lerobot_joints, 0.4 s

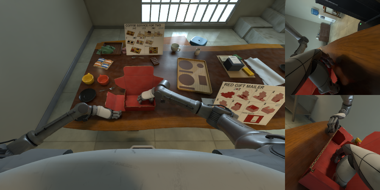R joints 31 29 -57 97 61 -55 -39, 522 -24 19, 7 2 -100, -3 100 1, 59, tips 12 13 133, 25 87 135, 6 88 135, -11 89 132. L joints 3 53 -37 112 93 -42 -117, 436 212 25, 55 -36 -76, 47 88 -8, 64, tips 12 -10 134, 25 -91 135, 7 -91 135, -11 -92 131. Torso joints 821. Base. Head 0 57. Camera 122 2 756, 54 0 -84, 0 -100 0
{"right_j1.pos": 31.2, "right_j2.pos": 29.1, "right_j3.pos": -57.1, "right_j4.pos": 96.8, "right_j5.pos": 60.7, "right_j6.pos": -54.8, "right_j7.pos": -38.6, "right_grip.pos": 57, "right_thumb_x.pos": 12.4, "right_thumb_y.pos": 12.6, "right_thumb_z.pos": 133.4, "right_index_x.pos": 24.7, "right_index_y.pos": 87.2, "right_index_z.pos": 135.1, "right_middle_x.pos": 6.3, "right_middle_y.pos": 88.5, "right_middle_z.pos": 135.2, "right_ring_x.pos": -11.5, "right_ring_y.pos": 89.4, "right_ring_z.pos": 131.6, "left_j1.pos": 2.6, "left_j2.pos": 52.8, "left_j3.pos": -36.9, "left_j4.pos": 112.3, "left_j5.pos": 92.5, "left_j6.pos": -42.1, "left_j7.pos": -117.0, "left_grip.pos": 62, "left_thumb_x.pos": 12.0, "left_thumb_y.pos": -10.2, "left_thumb_z.pos": 134.2, "left_index_x.pos": 25.3, "left_index_y.pos": -91.0, "left_index_z.pos": 135.3, "left_middle_x.pos": 6.8, "left_middle_y.pos": -90.7, "left_middle_z.pos": 135.5, "left_ring_x.pos": -11.0, "left_ring_y.pos": -91.8, "left_ring_z.pos": 131.5, "t1.pos": 821.1, "forward.pos": 0.0, "left.pos": 0.0, "turn_left.pos": 0.0, "pan.pos": 0.0, "tilt.pos": 57.2}

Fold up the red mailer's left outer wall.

{"right_j1.pos": 31.1, "right_j2.pos": 28.8, "right_j3.pos": -57.6, "right_j4.pos": 96.2, "right_j5.pos": 59.6, "right_j6.pos": -54.8, "right_j7.pos": -38.3, "right_grip.pos": 60, "right_thumb_x.pos": 12.4, "right_thumb_y.pos": 12.7, "right_thumb_z.pos": 134.5, "right_index_x.pos": 24.7, "right_index_y.pos": 94.2, "right_index_z.pos": 136.1, "right_middle_x.pos": 6.3, "right_middle_y.pos": 88.8, "right_middle_z.pos": 135.2, "right_ring_x.pos": -11.5, "right_ring_y.pos": 89.2, "right_ring_z.pos": 131.6, "left_j1.pos": 9.3, "left_j2.pos": 52.6, "left_j3.pos": -43.5, "left_j4.pos": 116.2, "left_j5.pos": 82.9, "left_j6.pos": -49.1, "left_j7.pos": -112.1, "left_grip.pos": 61, "left_thumb_x.pos": 11.8, "left_thumb_y.pos": -11.6, "left_thumb_z.pos": 134.1, "left_index_x.pos": 25.3, "left_index_y.pos": -90.4, "left_index_z.pos": 135.3, "left_middle_x.pos": 6.8, "left_middle_y.pos": -90.4, "left_middle_z.pos": 135.5, "left_ring_x.pos": -10.9, "left_ring_y.pos": -91.2, "left_ring_z.pos": 131.5, "t1.pos": 820.6, "forward.pos": 0.0, "left.pos": 0.0, "turn_left.pos": 0.0, "pan.pos": 0.1, "tilt.pos": 57.1}
